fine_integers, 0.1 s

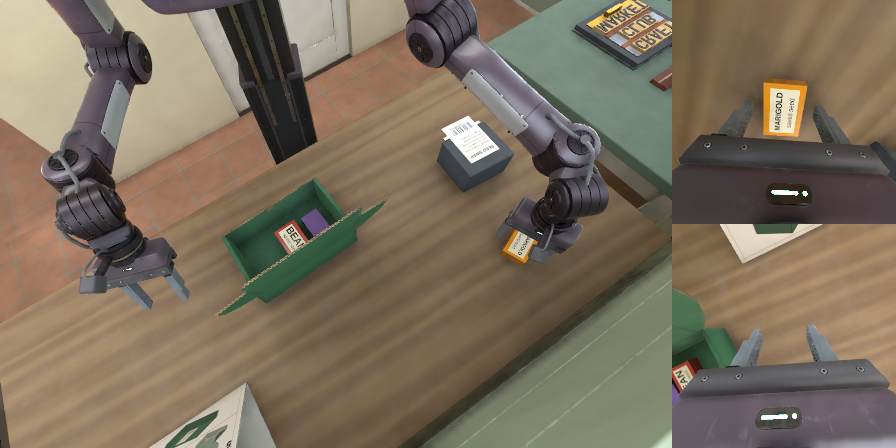R 469 -243 140, 43 2 -90, 5 -100 0, 60. L 466 476 20, 0 0 -100, -73 -68 1, 82. Base. Camera 663 103 732, -42 -1 -91, 17 98 -9
46923,-24287,14033,-30550,-805,-6850,5991,46551,47623,2021,28748,-12517,-41,8176,0,0,0

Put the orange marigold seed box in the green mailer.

46903,-24306,14025,-30528,-792,-6857,5991,46512,47615,1833,28773,-12525,-8,8176,-7,-20,2
